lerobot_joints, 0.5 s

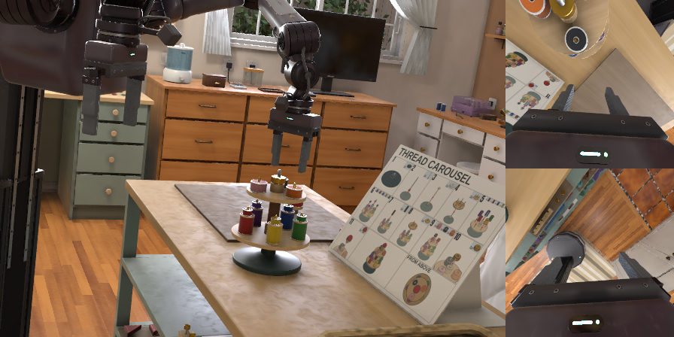R joints 6 127 -1 127 -69 32 131, 367 -353 339, -1 0 -100, 0 -100 0, 110. L joints 116 44 -127 105 -68 12 -136, 493 251 197, 0 0 -100, -98 22 0, 60. Torso joints 816. Base. Camera 914 -1335 542, -30 93 -22, 94 33 13
{"right_j1.pos": 6.3, "right_j2.pos": 126.7, "right_j3.pos": -0.6, "right_j4.pos": 127.5, "right_j5.pos": -69.5, "right_j6.pos": 32.3, "right_j7.pos": 131.4, "right_grip.pos": 100, "left_j1.pos": 116.2, "left_j2.pos": 44.5, "left_j3.pos": -127.2, "left_j4.pos": 104.9, "left_j5.pos": -67.8, "left_j6.pos": 12.2, "left_j7.pos": -135.8, "left_grip.pos": 54, "t1.pos": 816.0, "forward.pos": 0.0, "left.pos": 0.0, "turn_left.pos": 0.0}

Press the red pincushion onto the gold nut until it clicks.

{"right_j1.pos": 6.3, "right_j2.pos": 126.6, "right_j3.pos": -0.8, "right_j4.pos": 127.4, "right_j5.pos": -69.4, "right_j6.pos": 32.2, "right_j7.pos": 131.3, "right_grip.pos": 100, "left_j1.pos": 110.8, "left_j2.pos": 61.7, "left_j3.pos": -128.7, "left_j4.pos": 100.8, "left_j5.pos": -68.0, "left_j6.pos": 4.4, "left_j7.pos": -140.9, "left_grip.pos": 54, "t1.pos": 817.0, "forward.pos": 0.0, "left.pos": 0.0, "turn_left.pos": 0.0}
